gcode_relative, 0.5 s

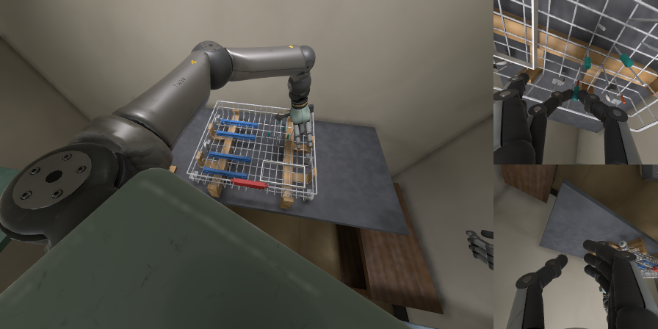R 494 -451 267, 46 45 -77, -81 57 -16, 25, tips 0 -22 145, 23 20 147, 0 21 146, -23 20 147. L 674 111 177, 5 -26 -96, 80 58 -11, 4, tips 0 12 145, 23 -77 145, 0 -10 146, -23 -87 141. Base. Camera 113 35 733, 45 29 -85, 54 -84 0

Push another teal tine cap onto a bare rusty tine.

T2 G91 G1 X0.4 Y0.7 Z-10.5 A0.0 B0.0 C0.0 S0.0
